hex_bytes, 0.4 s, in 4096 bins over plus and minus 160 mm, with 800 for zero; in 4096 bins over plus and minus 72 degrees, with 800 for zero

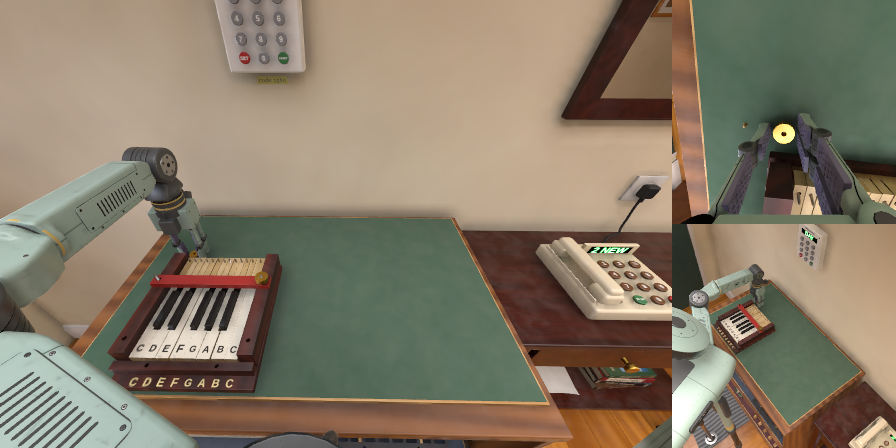R -368 484 473, 0 100 0, 99 0 11, 34. Base. Camera 517, 0 64 77, 100 0 0

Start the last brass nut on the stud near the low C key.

800800800800800800FF5800800800
